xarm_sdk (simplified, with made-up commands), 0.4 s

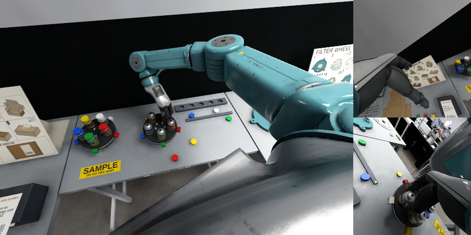R 449 -185 117, 0 0 -100, -100 -3 0, 25, tips 14 26 124, 24 66 125, 7 65 125. L 446 351 528, 0 0 -100, -100 0 0, 96, tips 15 12 123, 21 -106 124, 4 -106 125. Base. Head -31 54. Camera 105 -38 588, 51 -31 -81, -52 -85 0
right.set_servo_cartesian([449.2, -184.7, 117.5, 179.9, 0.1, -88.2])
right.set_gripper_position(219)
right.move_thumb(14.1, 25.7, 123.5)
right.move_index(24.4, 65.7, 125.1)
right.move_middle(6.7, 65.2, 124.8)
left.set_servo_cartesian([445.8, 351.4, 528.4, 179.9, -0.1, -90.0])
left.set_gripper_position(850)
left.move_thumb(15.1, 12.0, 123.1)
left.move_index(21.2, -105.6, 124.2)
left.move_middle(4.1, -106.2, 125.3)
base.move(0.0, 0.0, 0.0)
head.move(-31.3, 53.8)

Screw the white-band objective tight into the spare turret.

right.set_servo_cartesian([449.5, -185.8, 117.3, 180.0, -0.3, -139.4])
right.set_gripper_position(88)
right.move_thumb(16.9, 41.5, 119.6)
right.move_index(22.3, 56.7, 123.0)
right.move_middle(5.7, 57.2, 122.5)
left.set_servo_cartesian([445.8, 350.9, 528.5, 179.9, -0.1, -90.0])
base.move(-0.2, -0.1, 0.0)
head.move(-31.1, 53.8)
